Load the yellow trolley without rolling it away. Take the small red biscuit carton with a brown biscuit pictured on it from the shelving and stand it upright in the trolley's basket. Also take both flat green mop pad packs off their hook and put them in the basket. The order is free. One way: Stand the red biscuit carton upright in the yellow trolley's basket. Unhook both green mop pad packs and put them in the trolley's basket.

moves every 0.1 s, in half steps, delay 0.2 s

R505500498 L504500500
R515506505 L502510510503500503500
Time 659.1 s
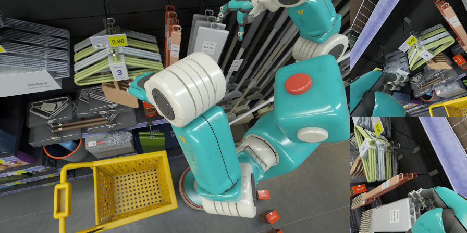C564 R540577351500600500438500578063t510492581i514569582m503570583r492570580l481569568e593576335 L496575294500600500562500422064t510508581i514431582m503430583r492430580l481431568e530580257

R528518515 L502524525508498510500
R546528524 L502542543513498519500
R560536532 L499556559518498524500
R569544537 L497566569520498527500
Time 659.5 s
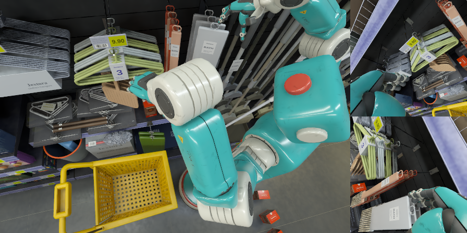C564 R545581354500600500438500578063t510492581i514569582m503570583r492570580l481569568e602575341 L495580300493600505563509423064t510508581i514431582m503430583r492430580l481431568e528583252

R573550538e578522556 L497572573521496530500
R572550540e571532555 L496576575523496531500
R572548540e566542553 L495576577523498531500
R571546537 L494574574524500529500
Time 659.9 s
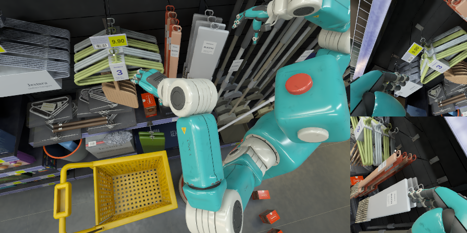C564 R559591363500600500438500578063t510492581i514569582m503570583r492570580l481569568e619579354 L493595316471594520560534428064t510508581i514431582m503430583r492430580l481431568e524590248

R567544536 L497570569522500528500
R558538531 L499560559519500524500
R548530525 L500546548515498520500
R531520514 L500528529512498512500
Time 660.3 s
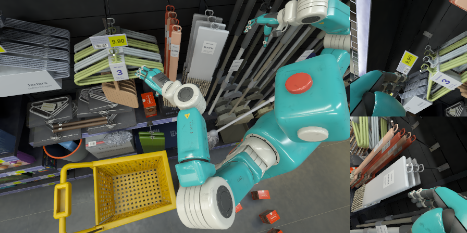C564 R573601371500600500438500578063t510492581i514569582m503570583r492570580l481569568e633588361 L491610332453582533551556435064t510508581i514431582m503430583r492430580l481431568e520590254

L500510509506500505500
hold
L500498496
hold
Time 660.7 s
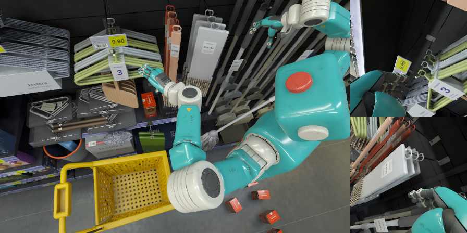C564 R576603373500600500438500578063t510492581i514569582m503570583r492570580l481569568e636591362 L490614336448577537548562438064t510508581i514431582m503430583r492430580l481431568e517591258

hold
hold
R504500500
R505498498 L504496495
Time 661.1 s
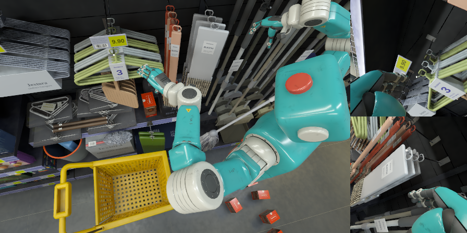C564 R576603373500600500438500578063t510492581i514569582m503570583r492570580l481569568e636591362 L490614336448577537548562438064t510508581i514431582m503430583r492430580l481431568e517591258

hold
hold
hold
R503500499
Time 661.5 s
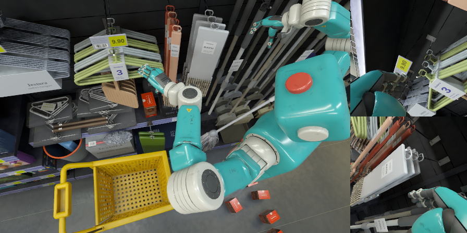C564 R577603373500600500438500578063t510492581i514569582m503570583r492570580l481569568e636591362 L490614336448577537548562438064t510508581i514431582m503430583r492430580l481431568e517591258

hold
L501496498501502503500
L498490495501504507500
L492482490503506512500
L486474487503508517500
L482468483504510524500e501512478
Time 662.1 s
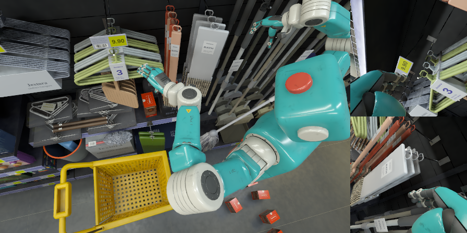C564 R577603373500600500438500578063t510492581i514569582m503570583r492570580l481569568e636591362 L490613335446575538545564437064t510508581i514431582m503430583r492430580l481431568e517592256

L480462477503512532500e504516473
L480458473502514538500e501524470
L480458471501516545500e499532469
L481462469499518550500e496538470
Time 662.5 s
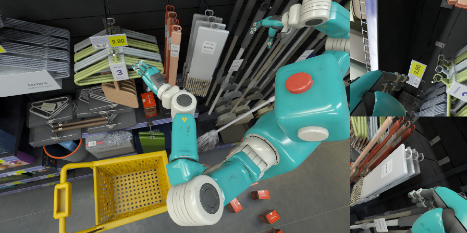C564 R577603373500600500438500578063t510492581i514569582m503570583r492570580l481569568e636591362 L485605332436563544526572436064t510508581i514431582m503430583r492430580l481431568e518596250

L485466471495518557500
L492472474493518563500
L499480482490520568500
L508488493487522576500
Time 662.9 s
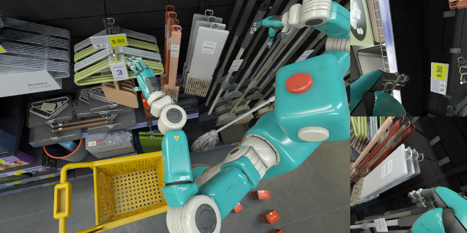C564 R577603373500600500438500578063t510492581i514569582m503570583r492570580l481569568e636591362 L480597326423535553487573433064t510508581i514431582m503430583r492430580l481431568e517606243

L518496504484522581500
L531504519482522586500
L542510533480524595500
L554516545480526601500
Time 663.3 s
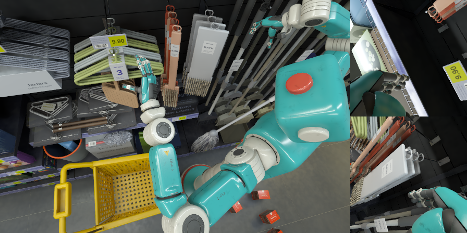C564 R576603373500600500438500578063t510492581i514569582m503570583r492570580l481569568e636591362 L482594326424496564441544432064t510508581i514431582m503430583r492430580l481431568e513618244

Re498500499 L564522552477528606500e470530550
L571528560476528613500e472514555
Re499500502 L577530562476530619500e474498565
Re497502501 L575536561474532622500e478486567
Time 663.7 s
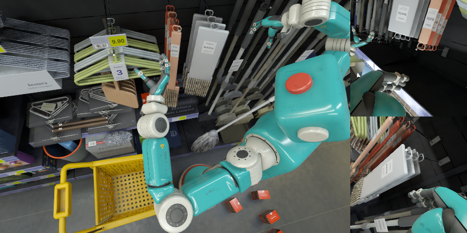C564 R576603373500600500438500578063t510492581i514569582m503570583r492570580l481569568e636591362 L494597337457460581420475445064t510508581i514431582m503430583r492430580l481431568e507625254

L565538555473532624500e485474566
L553536547470530625500e490460564
L538534537469526624500e496454560
L519528526469522620500e503448554
